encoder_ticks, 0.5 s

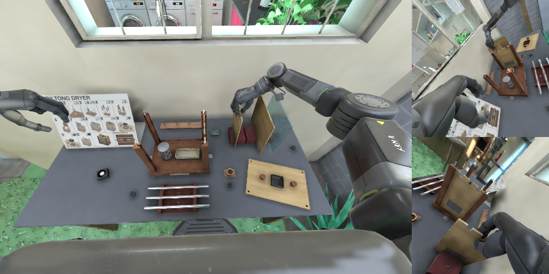R joints 79 31 -91 48 133 -69 -86, 569 -173 209, 0 13 -99, -1 99 13, 1, tips 15 37 124, 24 52 126, 6 53 125, -10 40 63, -21 39 57. L joints 93 94 -87 94 131 -69 -61, 379 449 373, 12 -17 -98, -56 80 -20, 40, tips 15 -19 124, 24 -74 126, 6 -74 125, -10 -40 66, -22 -39 60. Torso joints 369. Base. Head -2 54. Camera 66 -1 712, 58 -2 -81, -3 -100 0
2944,2401,1009,2598,3563,1258,1069,1,15,37,124,24,52,126,6,53,125,-10,40,63,-21,39,57,3112,3119,1056,3118,3543,1264,1356,40,15,-19,124,24,-74,126,6,-74,125,-10,-40,66,-22,-39,60,369,0,0,2048,2026,2662

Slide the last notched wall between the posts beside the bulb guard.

2973,2411,990,2622,3578,1257,1087,0,16,45,122,23,47,124,6,49,123,-10,41,58,-21,41,52,3111,3119,1055,3118,3544,1266,1354,40,15,-20,124,24,-74,126,6,-74,125,-10,-40,66,-21,-39,60,370,0,0,2048,2025,2661
